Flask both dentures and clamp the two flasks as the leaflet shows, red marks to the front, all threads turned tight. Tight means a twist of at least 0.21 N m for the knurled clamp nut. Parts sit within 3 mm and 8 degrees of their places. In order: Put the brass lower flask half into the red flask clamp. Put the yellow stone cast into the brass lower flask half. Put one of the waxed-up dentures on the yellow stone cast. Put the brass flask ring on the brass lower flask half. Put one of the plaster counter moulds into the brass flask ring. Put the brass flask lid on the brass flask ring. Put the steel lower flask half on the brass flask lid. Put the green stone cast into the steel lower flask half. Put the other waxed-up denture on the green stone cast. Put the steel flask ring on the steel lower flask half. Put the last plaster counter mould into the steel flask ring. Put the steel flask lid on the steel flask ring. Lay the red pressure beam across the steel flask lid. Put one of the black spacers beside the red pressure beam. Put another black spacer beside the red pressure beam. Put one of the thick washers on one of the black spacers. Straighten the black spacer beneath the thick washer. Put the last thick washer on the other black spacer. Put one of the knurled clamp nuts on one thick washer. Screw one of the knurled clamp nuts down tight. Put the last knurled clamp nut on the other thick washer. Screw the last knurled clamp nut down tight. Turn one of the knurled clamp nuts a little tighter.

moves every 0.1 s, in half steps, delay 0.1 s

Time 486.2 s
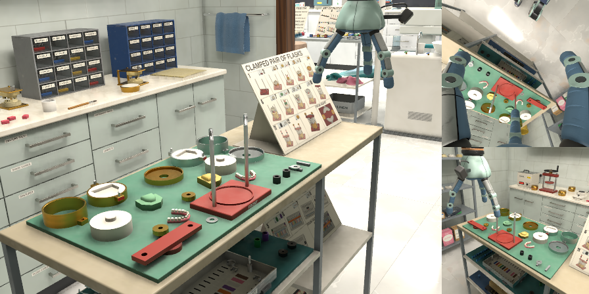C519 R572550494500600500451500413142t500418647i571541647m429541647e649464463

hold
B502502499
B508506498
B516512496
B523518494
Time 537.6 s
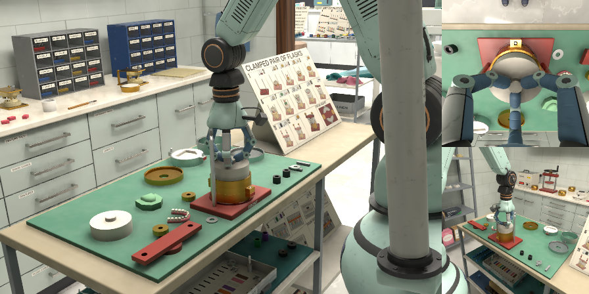C519 R505602507503600499409502458018t500483631i515509631m486508631e551474476

R500510500
R500512500
R500510500
R500510500
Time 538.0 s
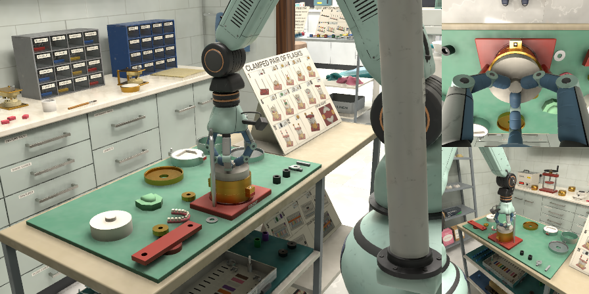C519 R505604507503600499409502458018t500483631i515509631m486508631e549475477

R500510500
R500510500
R500510500
R502510501
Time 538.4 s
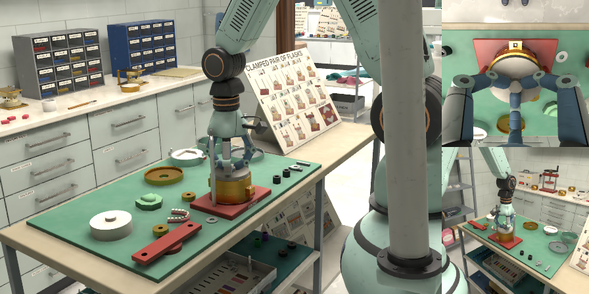C519 R505606507503600499409502458018t500483631i515509631m486508631e548476478

R502510501
R500510500
R500510500
R500506500i489494492m509495495
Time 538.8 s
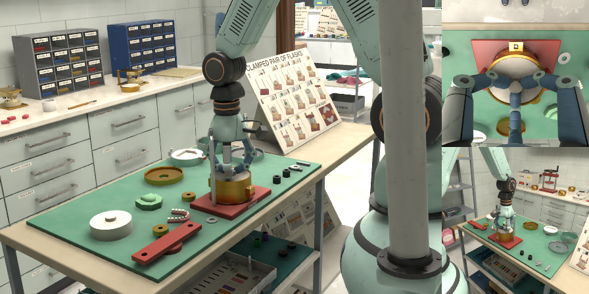C519 R505609507503600499409502458018t500483631i515509631m486508631e546477479

hold
hold
R500500500
hold
hold
hold
R500500500
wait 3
Rt500505496i492495494m507496496
Rt500502499i497498498m503499499
Rt500499500i501500500m499500500
Rt500497500i503502500m497502500
Rt500495500i504502500m495503500
Rt500486500i512507500m487507500
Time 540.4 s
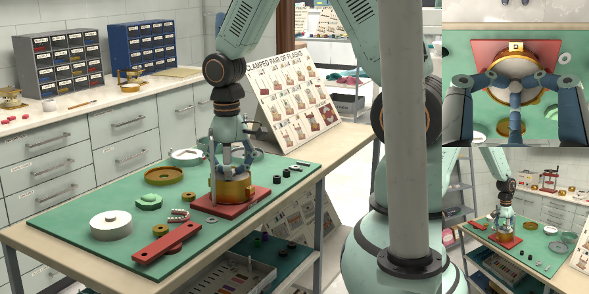C519 R505609507503600499409502458022t500481631i517510632m484509631e546476479

Rt500488501i510506501m487508501
Rt500492501m488507501
R500498500i503501501m492505502
R500480500m494504501
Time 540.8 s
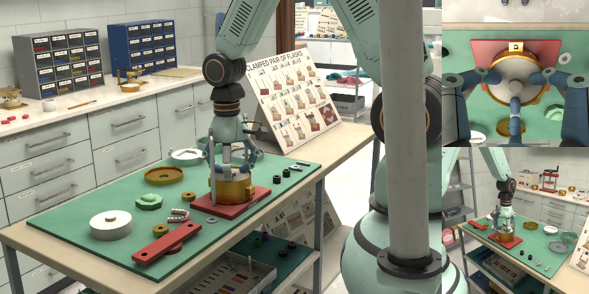C519 R505609507503600499409502458048t500468632i527516632m472516631e547476479

R500458500m496502501
R500426500m502499500
R500402500m505497500
R494390504502500501500
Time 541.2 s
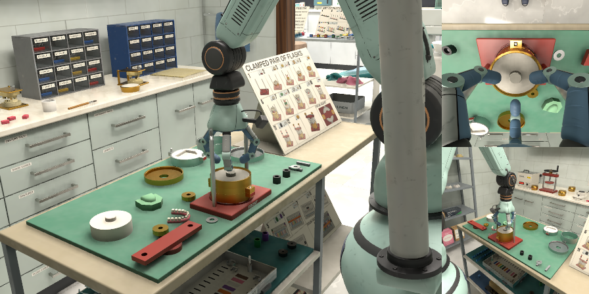C519 R505597507502600499409502458051t500468633i527516633m469518632e556471472

R485388512
R467398527499500502500
R447414543
R429458558
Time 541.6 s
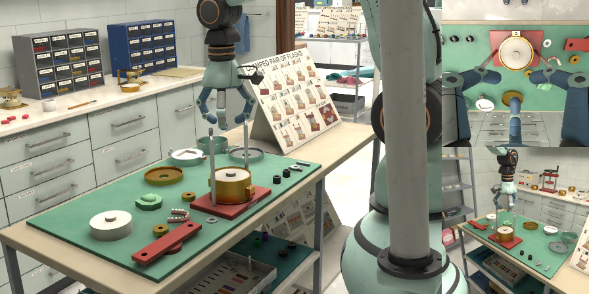C519 R500574511501600500409501459048t500468633i527515633m472516632e561469469

R419502567
R419542567
R425566563501500503500
R431580558
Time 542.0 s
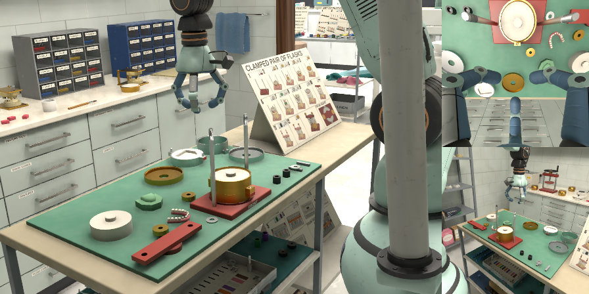C519 R484576525502600499409501458048t500468633i527515633m473516632e545478481

R435586553
R435590552
R437590552
R440584551
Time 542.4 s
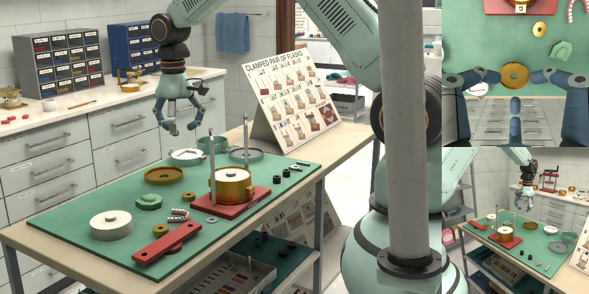C519 R470594536501600499409501458048t500468633i527515633m473516632e530494492

R446580545
R465566528
R483550513
R494528504
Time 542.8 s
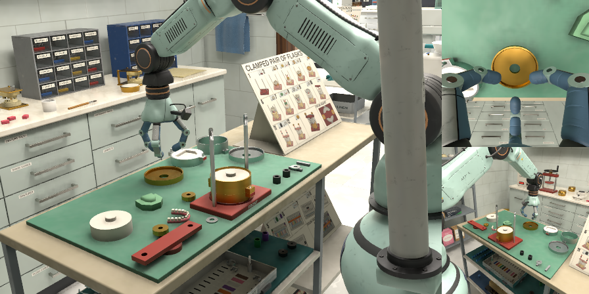C519 R460609544501600499409501458048t500468633i527515633m473516632e521507499

hold
hold
hold
R502512501t500497506i511507514m489506514
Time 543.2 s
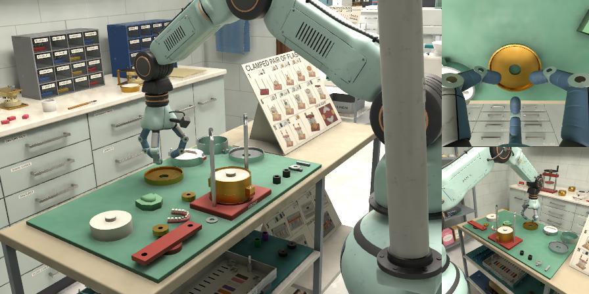C519 R460611545500600500409500458048t500468633i527515633m473516632e521507499

R501524503t500481514i517510513m483510513
R501530503t500470513i528516511m472516511
R501530503502502501500t500471507i522513503m478513503
R502530501
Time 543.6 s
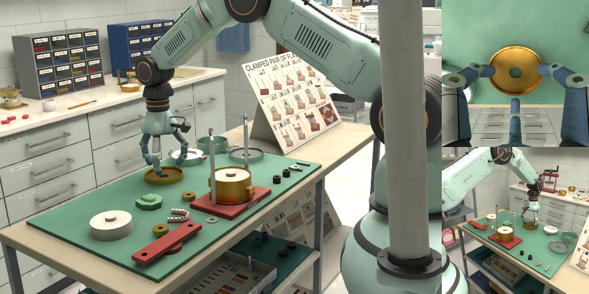C519 R460616545500600500409500459096t500445647i549528647m451528647e520510500

R501526498
R498516499t500497499
hold
hold
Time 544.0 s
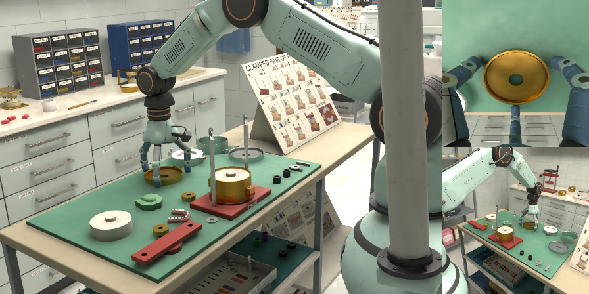C519 R460620545500600500409500459119t500433646i559534647m442534646e519512501

hold
Rt500508500i495497500m506497500
Rt500514500i490494500m511494500
Rt500512500i490494500m511493500
Ri491495500m505497500
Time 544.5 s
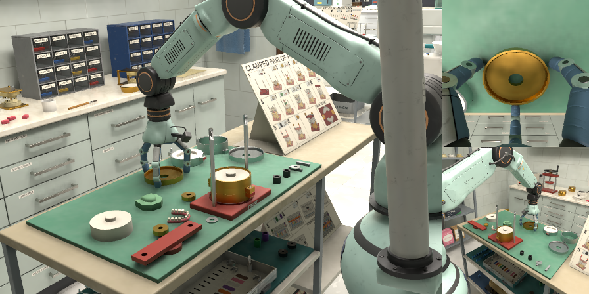C519 R460620545500600500409500459103t500442646i553530647m448530646e519512501

Rt500494500i499499500
Rt500504501i487492500m514492500
Rt500515500i474485497m526485497
R502500501t500524499i465480494m535480493
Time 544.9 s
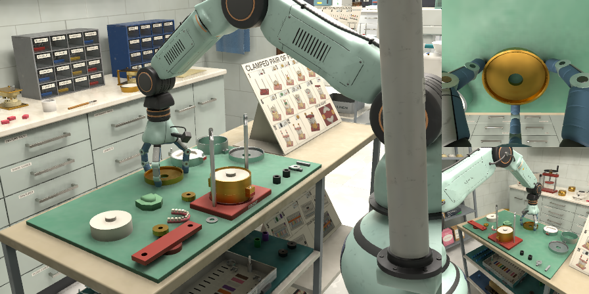C519 R460620545500600501409500459099t500442647i551528647m451528647e519512501

R504496499
R508478496t500522498
R512454491
R528428476i467483494m533483493
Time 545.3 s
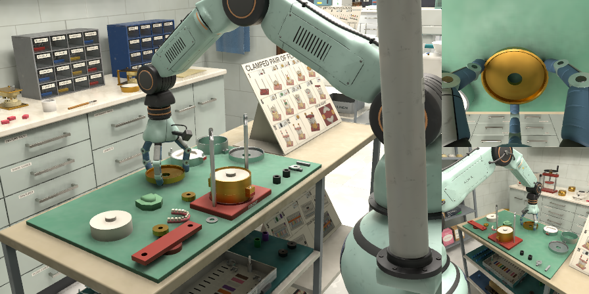C519 R461616544500600501409500459098t500441647i550527647m452526647e521508499

R545412461
R556404454500498500500
R560402451
R559404453
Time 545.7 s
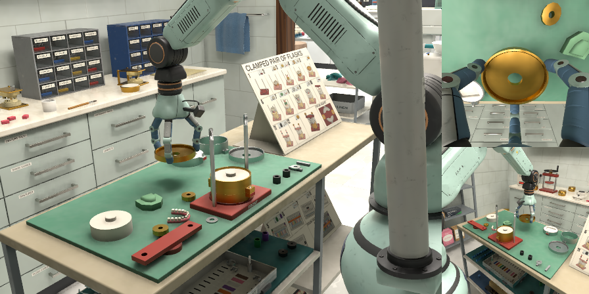C519 R473597535499600501409500458098t500442647i550528647m452527647e533490490

R557402452
R558404450
R560402449
R563404448
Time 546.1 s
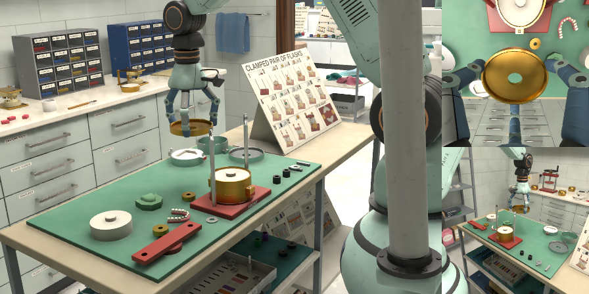C519 R485577524499600501409500458098t500442647i550528647m452527647e549475478

R565410447
R570420444
R571440442
R557504452
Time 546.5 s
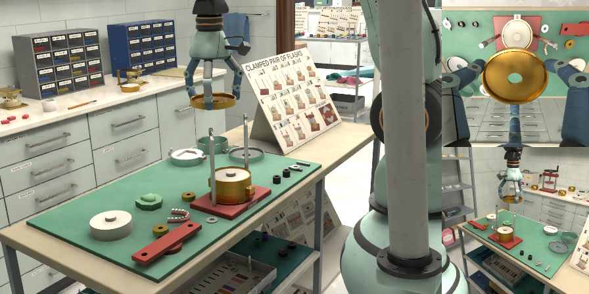C519 R500561512499600501409500459098t500442647i550528647m452527647e566467465

R539568467m534484493
R518606485496498499500
R506612496
R500610500
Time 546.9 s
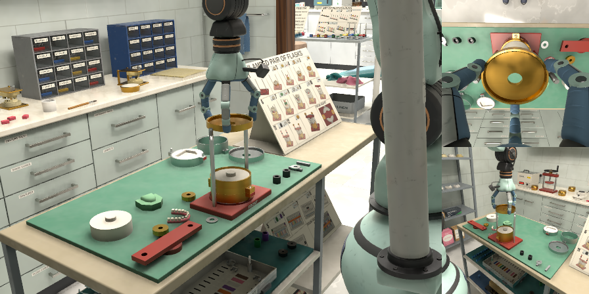C519 R505581508500600500409500458098t500442647i550528647m452527647e563468467

R500600500
R500578500
R500550500
R501524498
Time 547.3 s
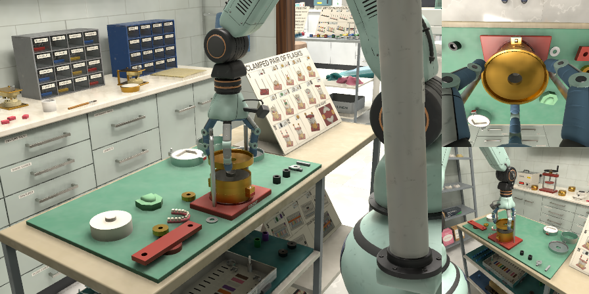C519 R505599508500600499409500458098t500442647i550528647m452527647e554472474

hold
hold
hold
hold
R500500500503500499500
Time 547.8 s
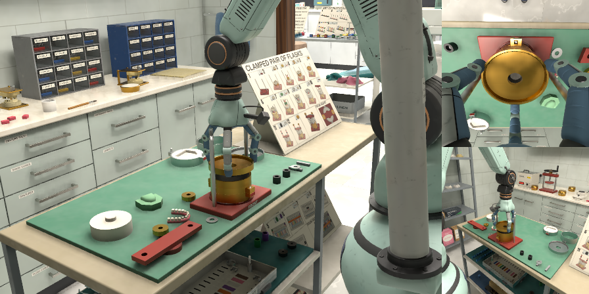C519 R505600507500600500409500458098t500442647i550528647m452527647e553472474

R498504499
R498504499
R498504499i466483494
R500504500
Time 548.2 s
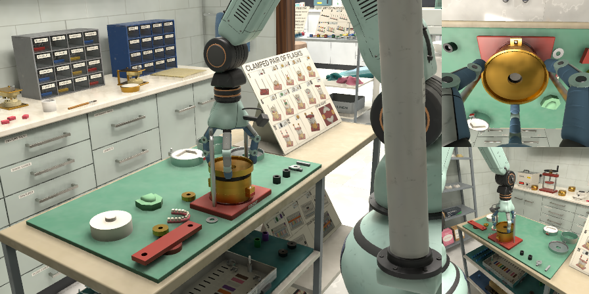C519 R505601507500600501409501458098t500442647i550528647m452527647e552473475

R500506500
R500506500
R500506500
R500504500
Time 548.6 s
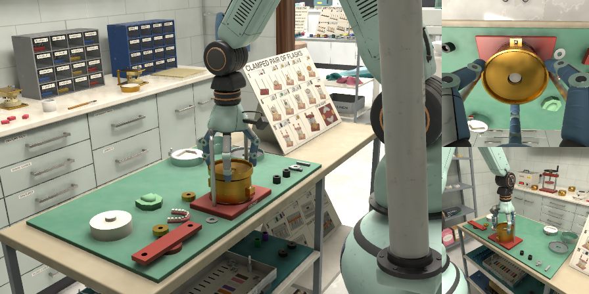C519 R505603507500600501409500458098t500442647i550528647m452527647e551474476

R501504498
hold
hold
R500498500
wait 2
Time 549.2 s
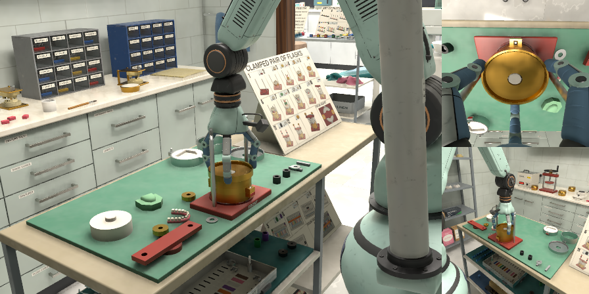C519 R505604507500600501409500458100t500441647i551528647m451528647e550474476

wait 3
R500500500t500514500i479490499m521490498
Rt500502500i496498500m504498500
Rt500498500i501501500m499501500
Rt500496500i503502500m497502500
Rt500493500i506504500m493504500
Rt500492500i508505500m491506500
Rt500495500i504503500m494504500
Rt500499500
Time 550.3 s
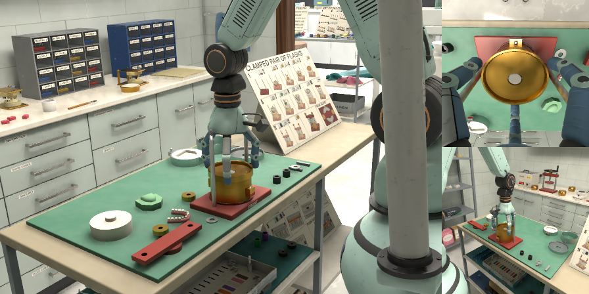C519 R505604507500600501409500458117t500433647i558533647m443532647e550474476

hold
hold
R502492501
R502474501
R500448500
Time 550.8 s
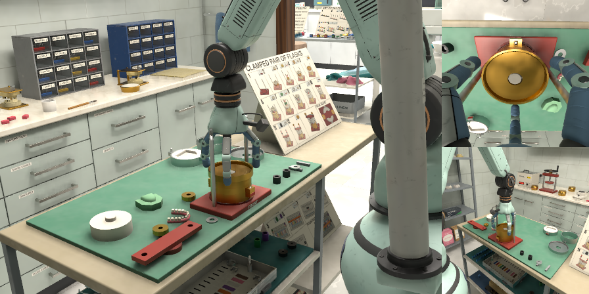C519 R505602507500600501409500458118t500433647i558533647m442533647e552473475

R500422500
R500404500
R500394500500502500500
R497392508500504500500
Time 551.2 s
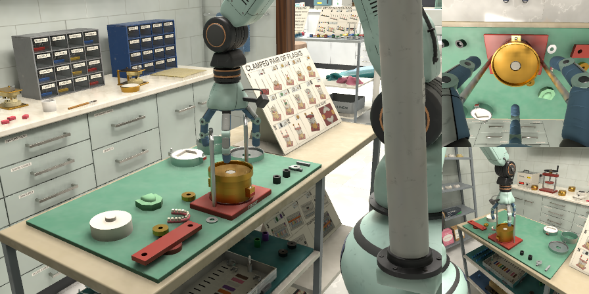C519 R505585508500600501409500458118t500433647i558533647m442533647e563468467

R490396524498508499500
R479418548498514499500
R467458575498524499500
R459498594498530499500
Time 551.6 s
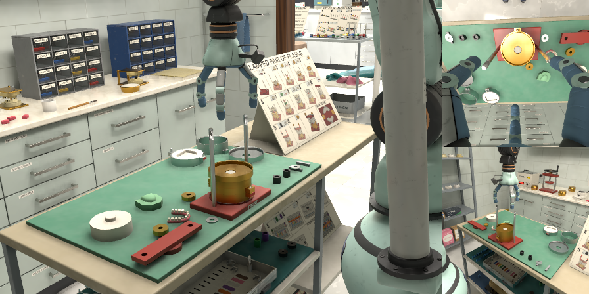C519 R502565515499600501406500466118t500433647i558533647m442533647e564468468

R457526599501534498500
R458544596502536501500
R463558589502534501500
R463566587502534501500
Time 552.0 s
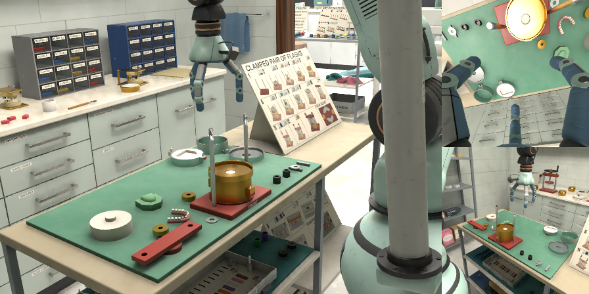C519 R493571535500600500400500491118t500433647i558533647m442533647e550476483

R465570583502532501500
R465574581502532501500
R465574581502534501500
R466574579501534503500
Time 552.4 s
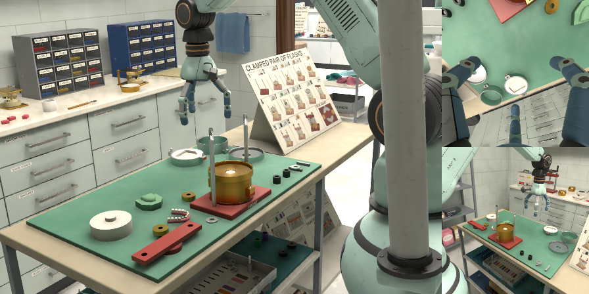C519 R485585553501600500401501515118t500433647i558533647m442533647e539490497

R466574579501534503500
R467572577502532501500
R468570574502530501500
R474564561502524501500
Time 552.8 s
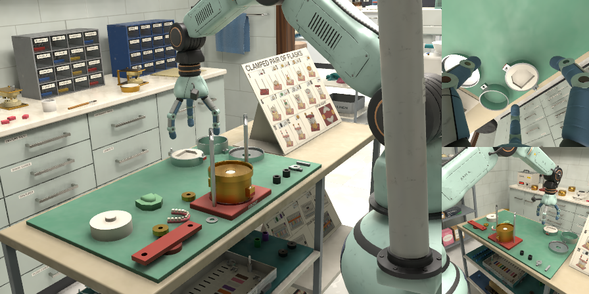C519 R478600569501600499408501538118t500433647i558533647m442533647e530509511

R486554535501514503500
R493538513503506503500
R497518503
hold
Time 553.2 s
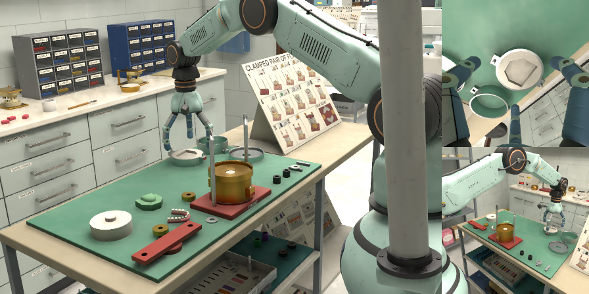C519 R475610576500600500412500547118t500433647i558533647m442533647e528517515

R500502500500500500500
hold
hold
R501518498
R501534498500498500500
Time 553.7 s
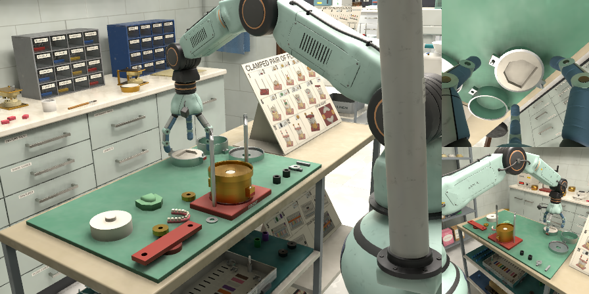C519 R475611576500600500412500547118t500433647i558533647m442533647e528517515

R499540497
R498532499
R500520500
hold
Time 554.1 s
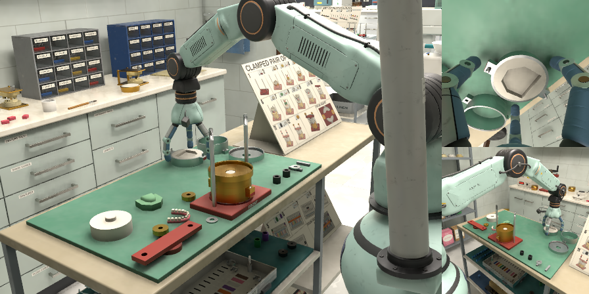C519 R475618576500600500411500546118t500433647i558533647m442533647e527520516

hold
hold
Rt500511500i490495500m510495500
hold
Rt500510500i490495500m510495500
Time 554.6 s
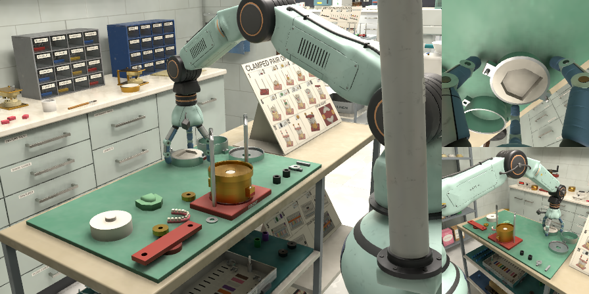C519 R475619576500600500411500546107t500439647i553531647m447531647e527520516

Rt500500499i501500500m504498500
R500500500t500494500i500499500m500499500
Rt500504500i487492499m512493499
Rt500516500i474485497m525485497
Rt500525498i465480493m534481492
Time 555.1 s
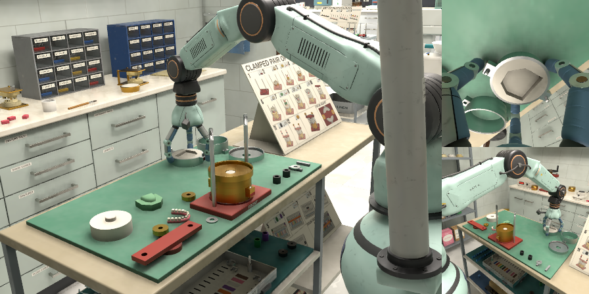C519 R475619576500600500411500546098t500441647i550528647m452527647e527520516

hold
Ri467482493
R503490497
R506470489
R512444472500502500500
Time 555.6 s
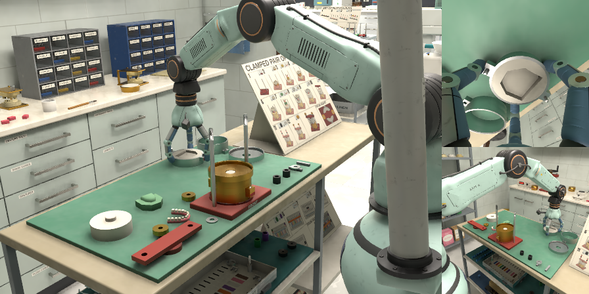C519 R476618575500600500411500546096t500442647i549527647m453526647e528518515

R522424448500504500500
R533418431500504500500
R535416423500504500500
R536416421498504499500
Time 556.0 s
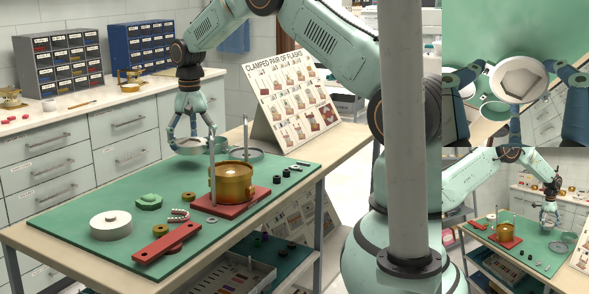C519 R481603564500600501412499548096t500442647i549527647m453526647e534498504

R536414421498506499500
R536414421
R536414421498504499500
R537414420498506499500i466483493m533484492
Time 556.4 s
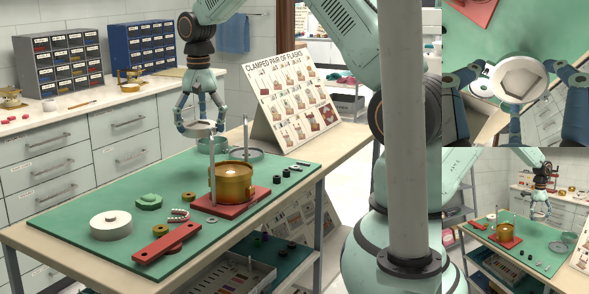C519 R489585547499600500414499551096t500442647i549527647m453526647e545481489

R536418421
R537418420499504497500
R538420416499506497500
R540428410498506499500
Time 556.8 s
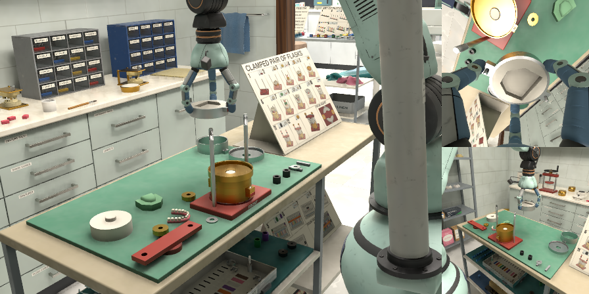C519 R496568530500600501416500555096t500442647i549527647m453526647e558471474

R544438405498504499500
R539476412498504499500
R531534430
R520582456498502499500
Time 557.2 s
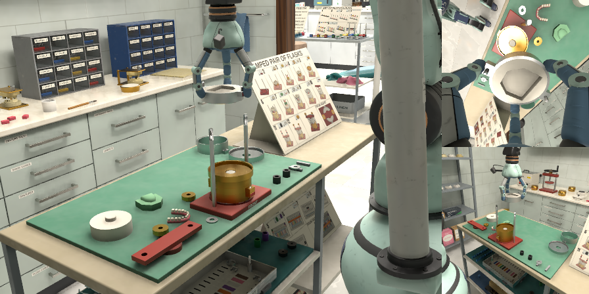C519 R505560510500600501418499557096t500442647i549527647m453526647e570466462

R507604481
R502610494
R501606498
R500588500
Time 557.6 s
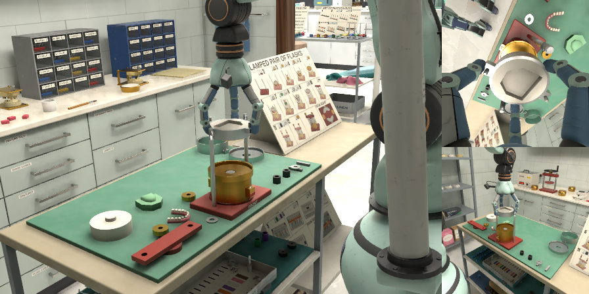C519 R507584506500600500418500558096t500442647i549527647m453526647e562468468

R500562500
R500536500i466484493
R500512500
hold
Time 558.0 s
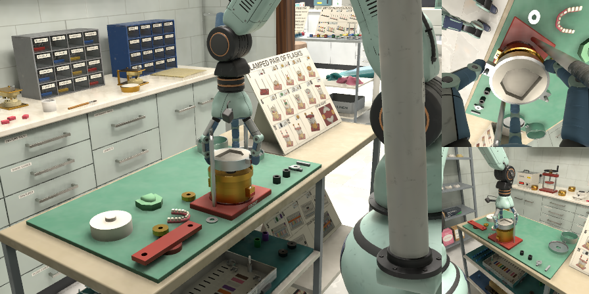C519 R507596506500600500418501558096t500442647i549527647m453526647e556471472

hold
hold
hold
R500500500
R498502499502500501500
